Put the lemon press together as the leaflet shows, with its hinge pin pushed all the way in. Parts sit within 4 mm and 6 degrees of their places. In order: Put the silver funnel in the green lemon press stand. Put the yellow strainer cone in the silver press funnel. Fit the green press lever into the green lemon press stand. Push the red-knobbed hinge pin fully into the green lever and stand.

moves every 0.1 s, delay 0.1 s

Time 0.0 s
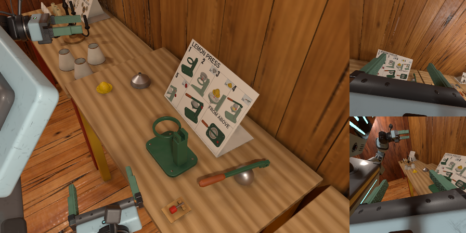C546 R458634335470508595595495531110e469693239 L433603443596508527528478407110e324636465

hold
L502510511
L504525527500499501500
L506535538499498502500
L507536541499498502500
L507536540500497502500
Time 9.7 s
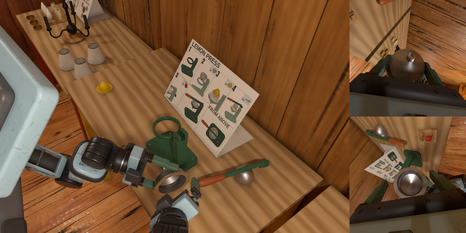C546 R500675347511559580424557468110e475685241 L496675358593528477532406513085e406720396

R495502515500501502500
R495501511
R496501508
R496500507
R498500505
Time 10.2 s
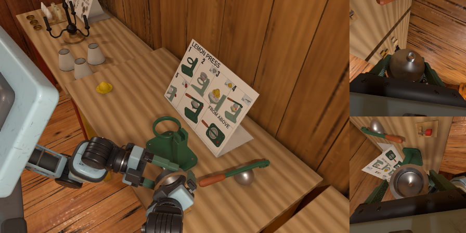C546 R497676353511559580423555469110e476685247 L496675358593528477532406513085e406720396

hold
hold
R500499499500500500460
R500499500500500500460
R500500500500500500460
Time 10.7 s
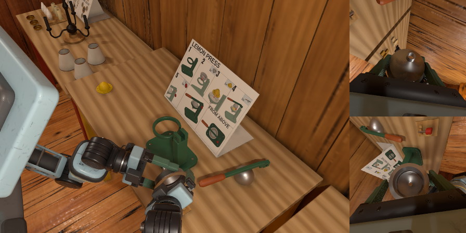C546 R497675354511559580423555469104e477686248 L496675358593528477532406513085e406720396

R500500500500500500490
R500500500500500500490
R500500500500500500490
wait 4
L500500500500500500515
hold
hold
hold
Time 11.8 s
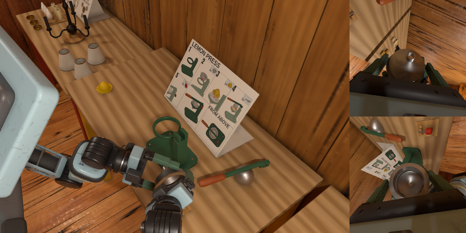C546 R497675354511559580423555469103e477686248 L496675359593528477532406513100e406720396

R503498493 L494499508
R508495479 L484497523
R508488474 L478491532504501501500
R503480481 L480481531510503501500
R500478489 L485474528515505502500
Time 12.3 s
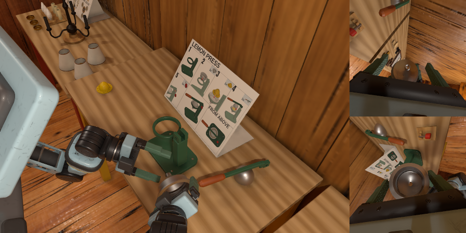C546 R499672346511559580423556470103e475684242 L490672368593530477532406509100e405721402

R500482492 L489473525517505502500
R500488495 L491475523518505502500e517471528
L491480522518505502500e513473526
L491488522517505502500e506478526
L492496523517505503500e499483526
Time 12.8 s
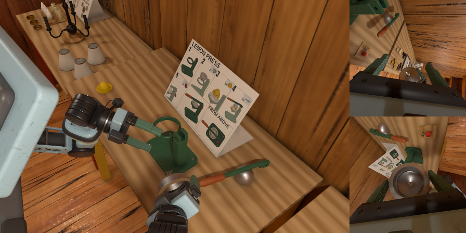C546 R499665343511559580423555469103e476680241 L484659382590539479534409475100e413707419

L492503522518505503500
L492510522518505502500
L492514520516505502500
L493514517513504502500
L495511514511503501500
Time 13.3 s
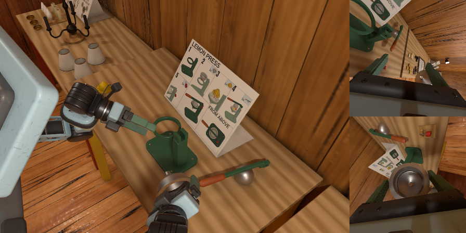C546 R499665343511559580423555469103e476680241 L480663393586548485533423445100e409701433

L496508510508503501500
L497505506505502501500
hold
hold
hold
B500501500
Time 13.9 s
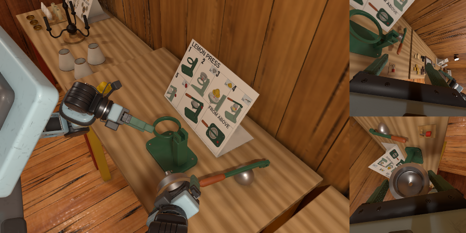C546 R499665343511559580423555469103e476680241 L478666397585551487532430436100e404701438

B500505501
B501510502
B501515504
L500500502 B501520505
B501524505
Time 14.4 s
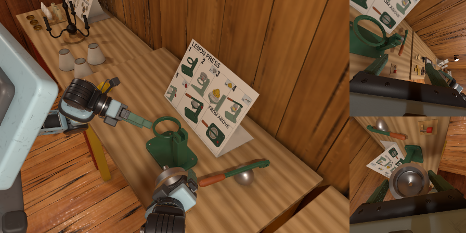C546 R498665349510559580423555469103e475680245 L476666403585551488533430436100e402701442

B501528506
B501531507
B502533507
B502535508
B502536508
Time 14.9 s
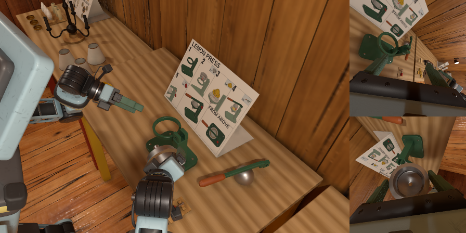C546 R491665368508559580424555467103e472680263 L469666421586551490534430437100e394701458

B501536508
B501536508
B502535508
B502533508
B501530507
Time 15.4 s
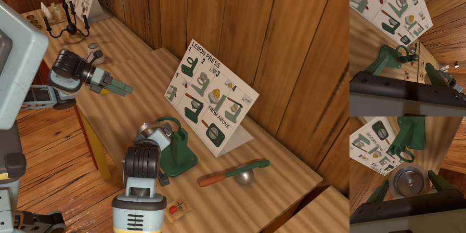C546 R483665390506559580425555465103e467680284 L458666442586551493536430438100e383701477

B501527506
B501524505
B501519504
B501514503
R501500498 B501509502
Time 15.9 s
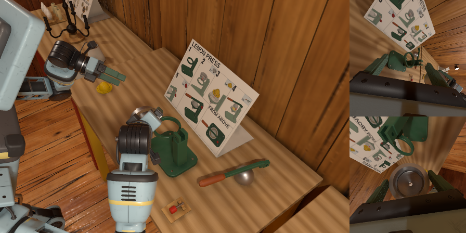C546 R477665405504559580425555463103e463680300 L451666457586551494537430439100e375701491

hold
hold
hold
hold
hold
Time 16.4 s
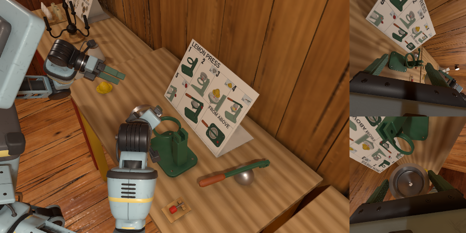C546 R477665406504559580425555463103e462680302 L451666458586551495537430439100e374701493

R500502502495497494500 L489514518504498506496
R501505502491494488500 L479528536509496511492
R500506503489493486500 L475533544511495513500e467501521
R501506503489493486500 L475533543511495513497e468500518
R502505502489494486500 L475532542511494513500e466499517
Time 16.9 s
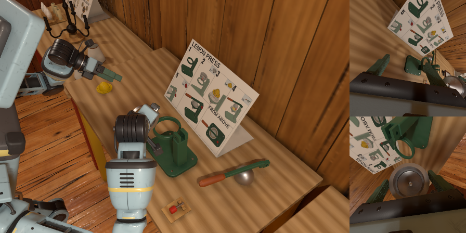C546 R477667407508569572439561449103e464677306 L443677473577563507550445433089e364701500

R501505502489494486500 L474532542511494512496e463498516
R501505502489493486500 L474532542511494511500e461499514
R501505502489493487500 L474533542512495510496e459499511
R502504502489493486500 L474532541512495508500
R502505502489493486500 L474532540513495506495
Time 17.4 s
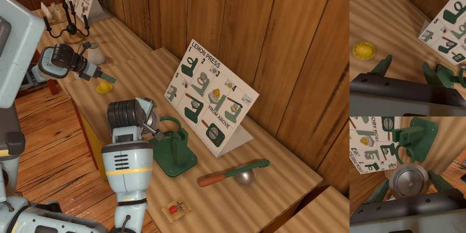C546 R478670408518580558463560429103e467671312 L429695496562573529566473430081e343700508

R501505502490493486500 L473532539513495505500
R502504502490493486500 L474531538513495504500
R502504502489493486500 L477527533512495503500
R502504503489494486500 L482522526509496503497
R502503502489494486500 L487515519506498502500
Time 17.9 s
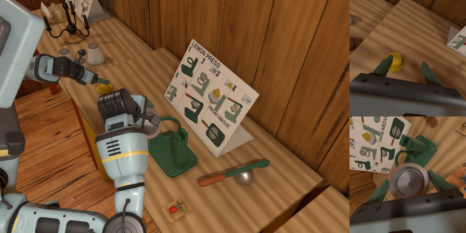C546 R479673409533584544488549414103e469665318 L416711516553568551573494432073e319697512

R502503502489493487500 L491509512505499501500
R502503502489493487500 L495505507503499501500
R503504503489493486500 L497504504501499501500
R503503503490493486500 L499502503501499500500
R502503503490493486500
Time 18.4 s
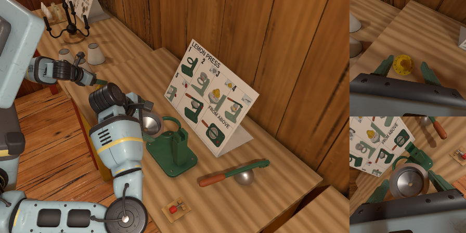C546 R480675410549581531510530405103e470661324 L413715521550566556575500433073e313694512

R501502503489493486500e501487508
R501502503489493486500e501481505
R502502502491494488500
R502501502493496491500
R501501501495497494500
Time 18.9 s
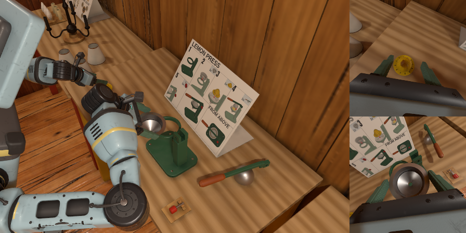C546 R481676412565573523526507404103e470654328 L413715521550565557575500434073e313694512

R500500501497498496500
R500500501498498497500
R500500500498499498500e500495500
R500500500
hold
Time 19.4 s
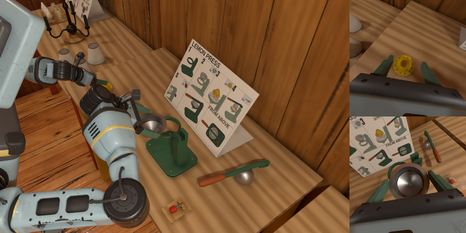C546 R482676412569570521530499405103e470653330 L413715521550565556575500434073e313694512

hold
hold
R512503515 L502509506
R523506530500500501500 L505519511e499508495
R527510535 L505522510
R524512531 L504519506
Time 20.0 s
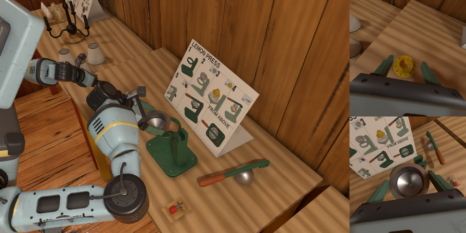C546 R487677418568570521530499404103e470653334 L414719523550565557575500434073e313696511

R515519520501500500500 L502517503
R507524509 L501515501
R503524503 L500508500
R501519501 L500503500
R500514500
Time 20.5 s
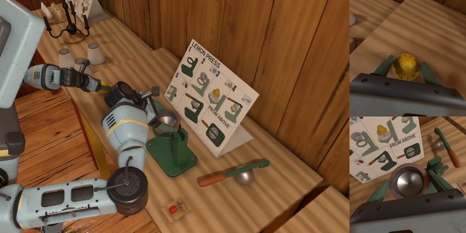C546 R494688428568570521530500404103e469659341 L415727525550565556575500434073e313699509

R500509500
hold
hold
R500500500
hold
R500501500 L500500500500500500460
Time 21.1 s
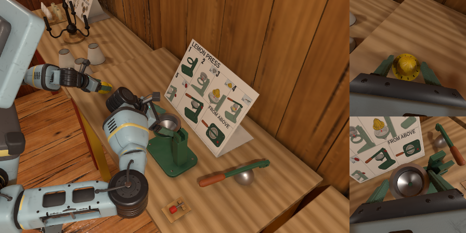C546 R494692428568570521530500404103e469661340 L415727525550565556575500434073e313699509

R499505500 L500500500500500500460
R499508500 L500500500500500500460
R500506500 L500500500500500500460
L500500500500500500490
L500500500500500500490
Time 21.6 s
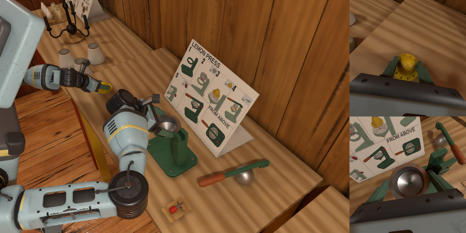C546 R494694428568570521530500404103e469662340 L415727525550565556575500434049e313699509

L500500500500500500490
hold
hold
hold
R500501500500500501514
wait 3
R500489500 L502488497500501500500
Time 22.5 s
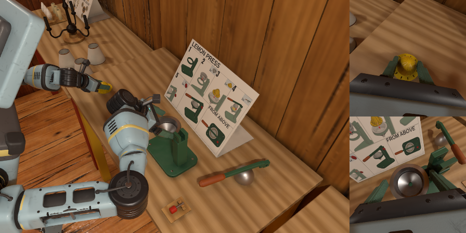C546 R494695428567571521530500404110e469662340 L415727525550565556575500434049e313699509

R500470499e501482500 L506467492500503500500
R500454497500499499494e501473499 L513456482500507500500
R500448494500498499500 L521460471500510500500
R499448492500498500493 L527465463500512500500
R500446491500498500500 L529466461500513500500
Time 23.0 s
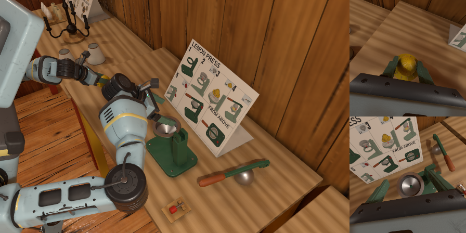C546 R494675426568570522531500405098e469653340 L422710515557565550566500425049e320697511

R505449489500497500489 L528466461500514500500
R513455484500496500500 L527467462500514500500e543501498
R524473479501496500491 L528468461500514500500
R536498477501496500500 L529469460500513500500
R542519477500496499493e503514469 L530470459500513500500
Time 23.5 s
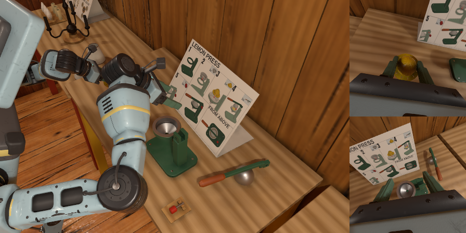C546 R501653417566570527537500407077e469642333 L437692494567566534545500411049e342697510

R541530479500497499500e502518471 L530474458500513500500
R538534480500497499494e500518473 L530477457500512500500
R536535482501497500500e499520477 L531480456500512500500
R536538483501498500494e499521482 L532486455500512500500
R535541484500498500500 L533492454500511500500
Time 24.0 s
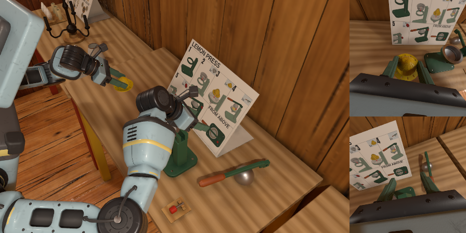C546 R522671406564570531543500410059e469652318 L453680470573566518523500403049e368691503

R535538484500498499494 L533496454500510499500
R534537484500498499500 L532501454500509499500
R534538484500497499495 L532506454500508499500e528500471
R535539484 L533509455500507499500e526501469
R533536484501498500496 L531510459500507500500e522500472
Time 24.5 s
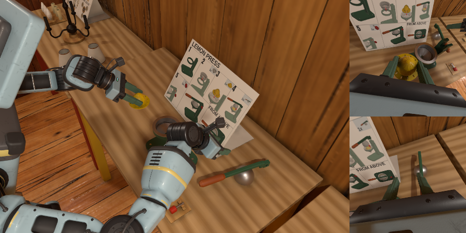C546 R541692396563570533547500412048e468662312 L470680444575566505506500400049e386689489

R527531487501498500500 L526509465500506500500
R520524491 L519507473500504499500
R515517494500499499500 L514505480499503499500
R509510496 L509503488
R504504498 L503501495500501500500
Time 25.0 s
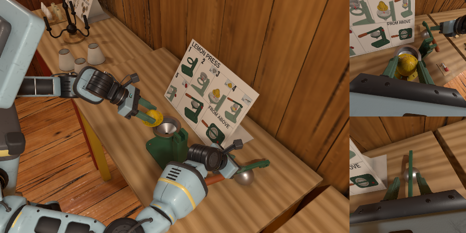C546 R553706390563569535549500413044e468668313 L482684428575566498497500400049e395688477

L500500500
hold
hold
R505510503 L515502501499499500500
R510520506 L528505502498499500500
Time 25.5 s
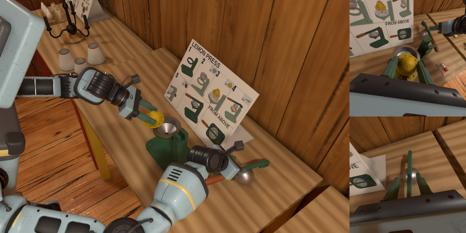C546 R554707390563569535549500413044e468668313 L483684428576566498497500400049e396688476

R509524506 L528510502499499500500
R506520503500501500500 L521512502499499499500
R503517501 L510513501
R501515501500500500500 L502512500
R500510501 L500511500
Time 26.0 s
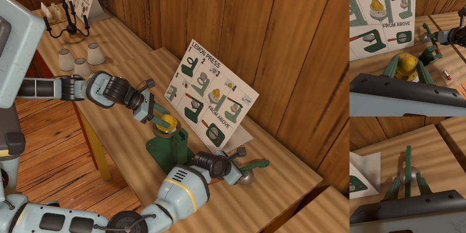C546 R558718392563570535549500413044e468673319 L493690428576565497499498400049e398687472

L500508500
L500505500
hold
L500500500
hold
R500500500500500500460 L500500500
R500500500500500500460 L500503500
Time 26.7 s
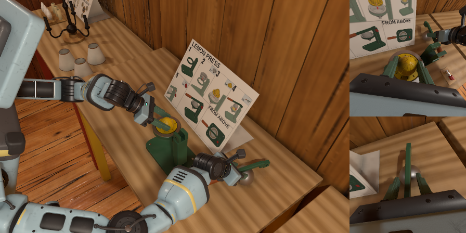C546 R558719392563570535549500413044e468674320 L493693428576565497499498400049e397689472

R500500500500500500460 L500507500
R500500500500500500472 L500509501
R500500500 L500508500
hold
hold
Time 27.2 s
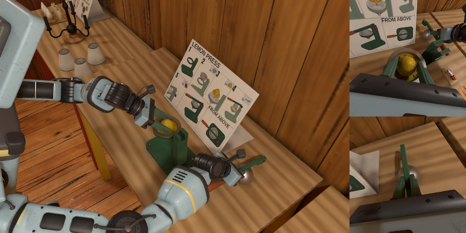C546 R558719392563570535549500413014e468674320 L493696428576565497499498400049e396691472

hold
L500500500500500500514
L500500500500500500505
hold
hold
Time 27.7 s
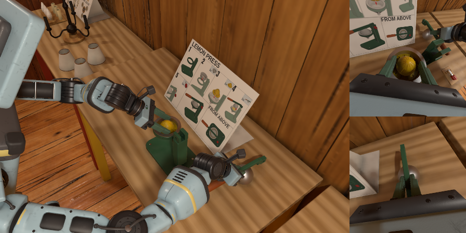C546 R558719392563570535549500413014e468674320 L493697428576565497498498400057e396691472

hold
hold
R496489499 L499491500
R490468497 L498474500
R480453493501499499500e500479472 L496462499e509483499
R466456487501498499500 L492463499e507484499
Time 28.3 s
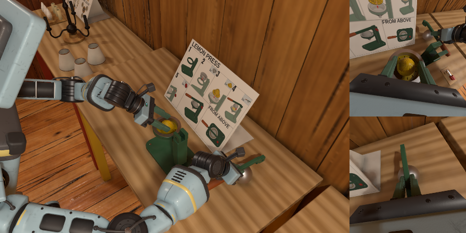C546 R556715392562570535549500413014e468672317 L493692428576565497499498400054e397688473

R457465483500498500500 L490471499e505488501
R456467483501498500500 L492478500
R456468484501498500500 L496487501
R456468484
R456468483 L499499500
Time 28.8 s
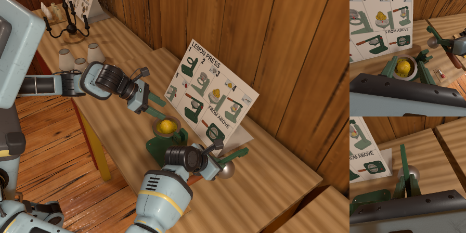C546 R534696384561570537552500414014e463664296 L490677428576565497499498400054e400682473

R456468483500500499500
R456468483e488485476
R456469483500501500500e488485478
R460470484500502500500e490487483
R465474486500502499500e491490485
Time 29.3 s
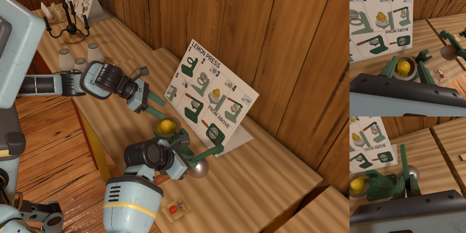C546 R510680376561570536551500414014e457658283 L490677428576565497499498400054e400682473

R473480489e493493489
R480484492e495494494
R488490496e497496496
R495494498
hold
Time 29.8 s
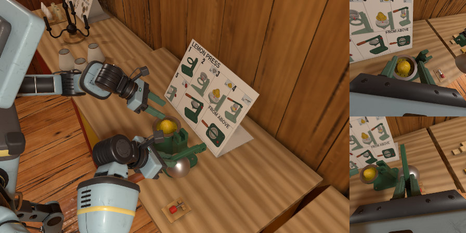C546 R497671371562570535549500413014e453654278 L490677428576565497499498400054e400682473

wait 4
R499498500
hold
hold
hold
B500503499
R500498500 B499506498
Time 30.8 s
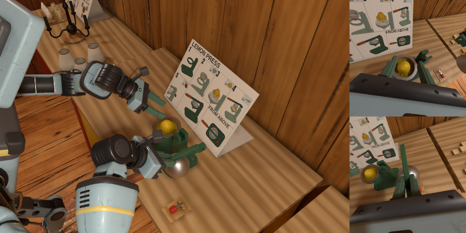C546 R496671371562570535549500413014e453654278 L490677428576565497499498400054e400682473

B498510497
B498513496
B498516495
B498519495
B498522494
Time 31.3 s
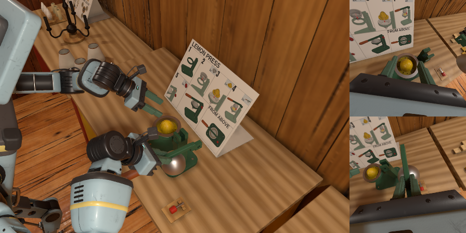C546 R493671373563570535548500412014e449654281 L487677431576565497497498400054e398682477

B497525493
B496527492
B496529491
B496531490
B496533490
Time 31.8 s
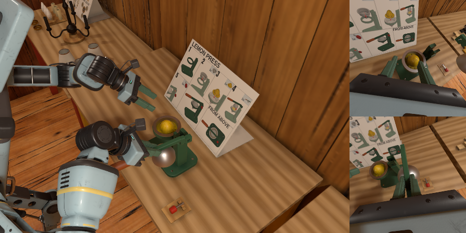C546 R485671381564570533546500411014e438654290 L480677438576565494495498400054e392682487

B496535490
B496537490
B496538489
B495538489
B495538488
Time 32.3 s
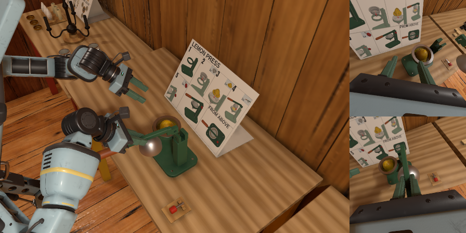C546 R474671391565570530542500409014e424654302 L472677449575565491491498400054e386682501

B495539488
B496539488
B496539489
B495538489
B495537489
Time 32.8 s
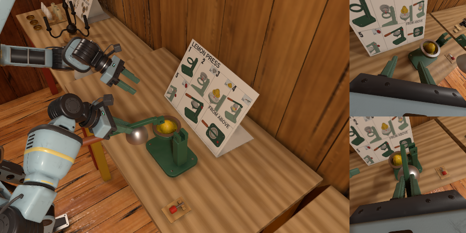C546 R463671404566570527538500408014e408654317 L463677461575565488486498401054e379682517

B496536489
B496535490
B496533491
B496531491
B496529491
